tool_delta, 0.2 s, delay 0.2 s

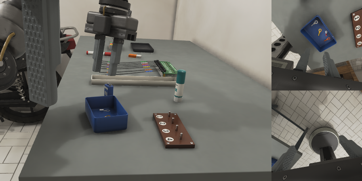R -95 70 128, 0 100 0, -53 0 -85, 110. L -60 175 586, -11 98 -18, 86 0 -52, 34. Camera 308, 2 36 93, 100 -7 0

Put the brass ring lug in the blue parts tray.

done
